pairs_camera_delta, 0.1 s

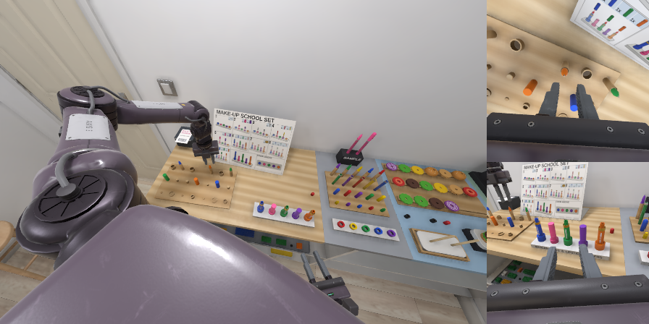R 225 319 545, -17 -63 76, 99 -14 10, 33. L -168 -3 808, 0 61 79, 99 -13 10, 25. Base. Head 34 53. Camera 771, 0 -60 -80

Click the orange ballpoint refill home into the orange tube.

R: position x=+0 y=+0 z=+0 | L: position x=-10 y=-2 z=+12 rotation rx=+0.2 ry=-0.1 rz=+0.1 | base forward=+0 left=+0 turn_left=+0.0
